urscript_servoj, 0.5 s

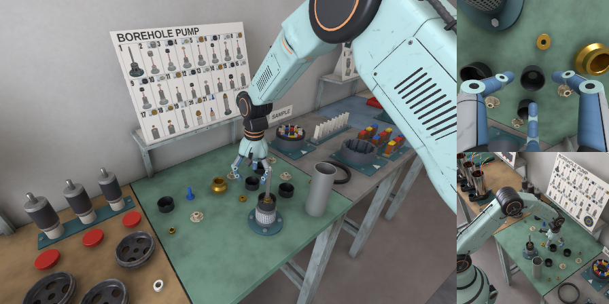R joints 9 39 92 2 41 -20, 523 -83 856, 0 0 -100, 98 18 0, 70, tips 0 -43 146, 37 22 145, -37 22 145. Torso joints 269. Base. Camera 75 308 1336, 70 -46 -55, -57 -82 -3
servoj([0.1497, 0.6791, 1.6004, 0.0274, 0.7187, -0.3522])
rq_move(129)
set_thumb([0.000, -0.043, 0.146])
set_index([0.037, 0.022, 0.145])
set_middle([-0.037, 0.022, 0.145])
set_torso([0.269])
set_base([0.000, 0.000, 0.0000])

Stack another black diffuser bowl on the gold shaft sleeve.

servoj([0.1478, 0.7323, 1.5904, 0.0286, 0.6758, -0.3521])
set_thumb([0.000, -0.043, 0.145])
